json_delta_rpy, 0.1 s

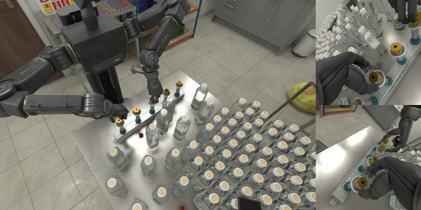R 447 -141 193, 0 -15 -99, -4 99 -15, 36, tips 12 15 105, 20 64 105, 5 63 105, -9 34 55, -18 33 50. L 447 58 191, -15 4 -99, -95 29 16, 37, tips 13 -15 105, 20 -64 106, 5 -64 105, -8 -34 55, -18 -33 50. Base. Camera 831 -242 823, -43 38 -82, 64 77 3

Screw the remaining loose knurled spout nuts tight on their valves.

{"right": {"position": {"x": -0.8, "y": -0.3, "z": -3.7}, "rotation": {"roll": 0.4, "pitch": 0.2, "yaw": 12.5}}, "left": {"position": {"x": -0.2, "y": 0.2, "z": -3.8}, "rotation": {"roll": 0.2, "pitch": -0.1, "yaw": 12.1}}}
